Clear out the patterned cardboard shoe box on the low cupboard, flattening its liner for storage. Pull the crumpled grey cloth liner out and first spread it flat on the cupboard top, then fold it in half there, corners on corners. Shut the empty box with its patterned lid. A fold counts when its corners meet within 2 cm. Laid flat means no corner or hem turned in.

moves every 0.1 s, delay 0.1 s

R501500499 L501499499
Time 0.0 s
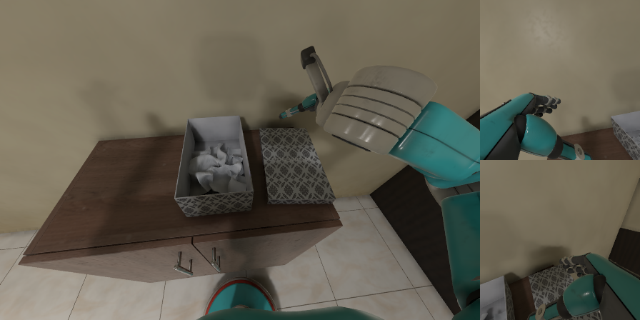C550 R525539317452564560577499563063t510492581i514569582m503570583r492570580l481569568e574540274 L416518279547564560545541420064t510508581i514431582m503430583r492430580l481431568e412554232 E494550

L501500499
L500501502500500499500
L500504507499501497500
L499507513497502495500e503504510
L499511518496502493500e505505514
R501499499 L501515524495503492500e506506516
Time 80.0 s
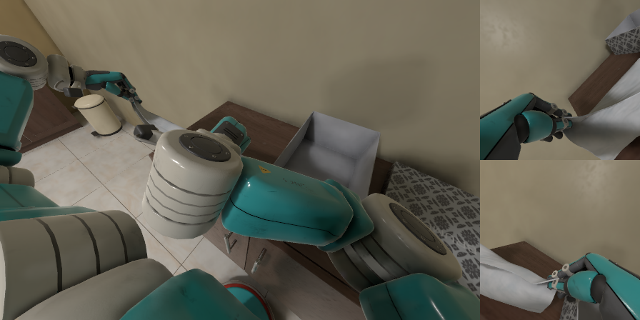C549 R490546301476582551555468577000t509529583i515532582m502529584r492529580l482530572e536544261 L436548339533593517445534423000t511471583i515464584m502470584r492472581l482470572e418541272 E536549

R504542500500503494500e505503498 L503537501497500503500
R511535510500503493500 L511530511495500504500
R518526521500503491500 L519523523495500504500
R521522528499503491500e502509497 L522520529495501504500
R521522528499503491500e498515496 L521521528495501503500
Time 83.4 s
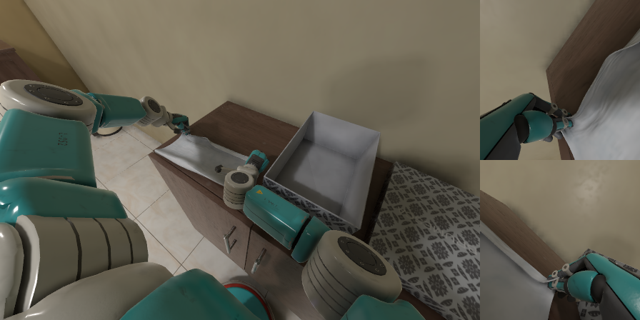C549 R509587327512582556549446568000t509530583i515532583m502530584r492529580l482530572e531559255 L452588361505599510454512412000t511471583i515464584m502471583r492472581l482470572e434530295 E536549

Rt501472500i500525501m499530500r499529500l499529499 Lt499528500i499478500m500469501r499470500l500472499
Rt500468499i500527499m500527498 Lt499532499i499479499m501472499r501477499l501477498
Rt500479498i498518498m502517497r502510498 Lt500522498i499482497r502487498
Rt500484498m502506499r502507499l502507498 Lt500509498i500490497r502494498l502493498
Rt499484498i499502500r501504499 Lr501497499
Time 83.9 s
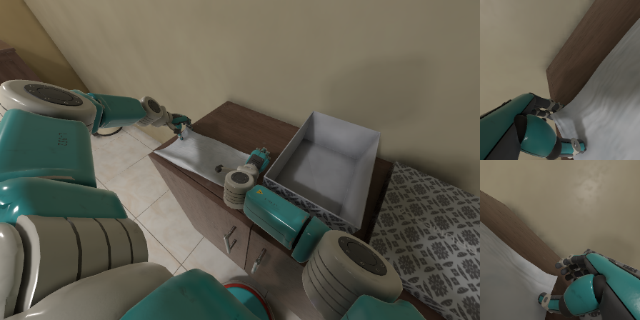C549 R510587327512582556549446568040t511510582i515560583m502560583r490558581l480559572e531559255 L451588361505599511454512412047t510498583i514443585m502440583r491441581l480441572e434530295 E536549

Rt499483498 Li500498499
Rt498482498
Rt498482498 Lt500499500
R500501498t498481497
R500500498t498480496 L501497497
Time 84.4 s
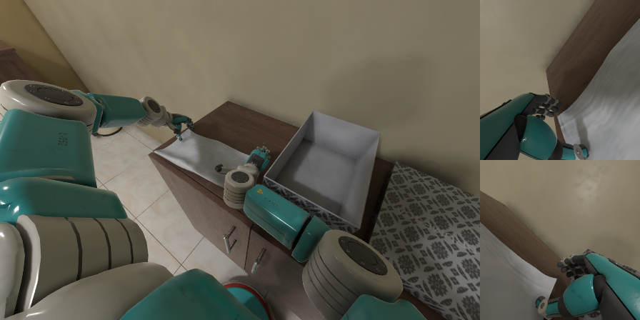C549 R510587328512582556549446568045t511507582i514562583m503562583r492562580l482562571e531559255 L451588361505599511454512412053t510500582i514438583m502438583r492438580l482437570e434530295 E536549

R500500498t497479496 L501496498
R501499498t497481495 L502495499
R501498499t497482495 L502494499
R501497499 L502493499
R501496499t497489496 L502492499
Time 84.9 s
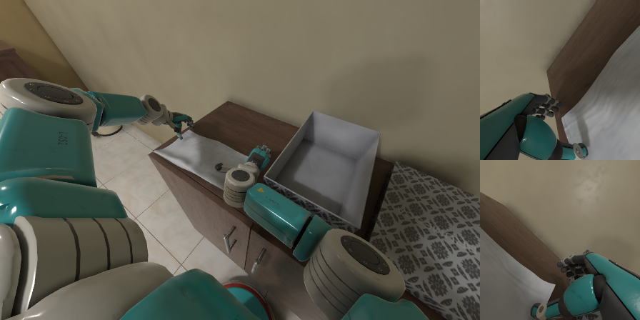C549 R510586328512582556549446568054t511498582i514562583m503562583r492562580l482562571e532559255 L452587361505599511454512412052t510500582i514438583m502438583r492438580l482437570e435530295 E536549

R501494498t498494497 L502492499
R500493498t499500499 L502491498
R500491497t500506502 L502489497
R500487497t501509503 L501486496
R500483497t501508503 L500482496
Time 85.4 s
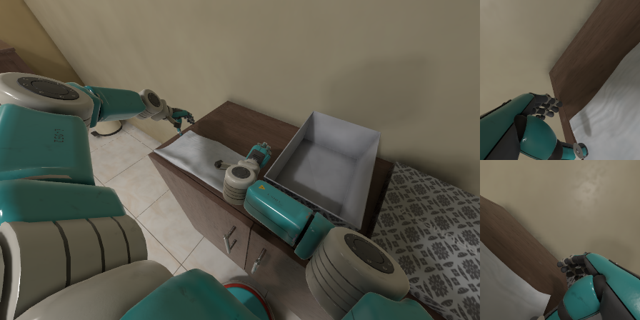C549 R510583328512582556549446568061t509491579i514562583m503562583r492562580l482562571e533558255 L453583362505599511454512412052t510500582i514438583m502438583r492438580l482437570e435528295 E536549

R499479496 L499478495
R498476495t501503501 L498474493
R497472494e504487506 L497471490
R497472494e505482507 L496471489
R498482495e503486505 L497480492
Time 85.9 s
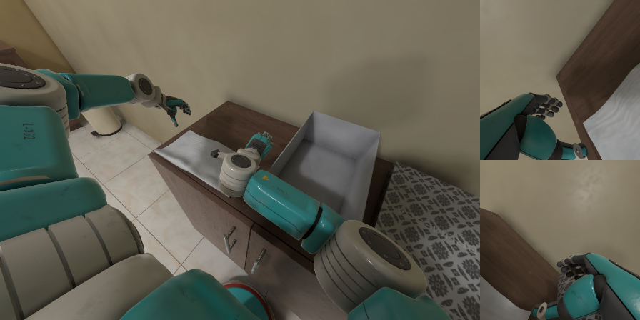C549 R509572326512582556549446568052t510500582i514562583m503562583r492562580l482562571e535554257 L452572361505599510454512412052t510500582i514438583m502438583r492438580l482437570e431523292 E536549

R500493497
hold
hold
L500498496
hold
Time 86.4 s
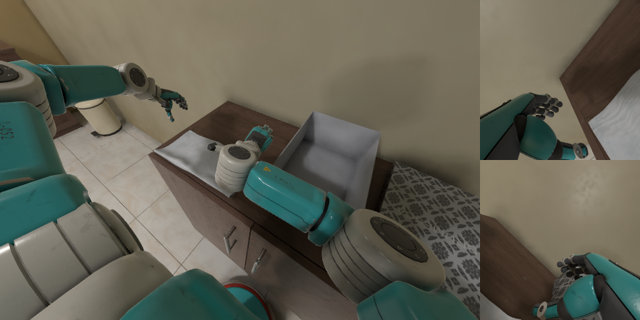C549 R508567326512582556549446568052t510500582i514562583m503562583r492562580l482562571e536551258 L451568360505599510454512412052t510500582i514438583m502438583r492438580l482437570e430521290 E536549

hold
R494501492501498502500t500492499i500508499m500508500r500508500l500506497 L496500489501502497500t500508500i500493500m500492500r500492500l499494497
R488503486502497505500 L494502482503503495500
R485504482503496506500l500505497 L494503478504504493500i500495499l500496498
R483504481503496507500 L491504476504505493500
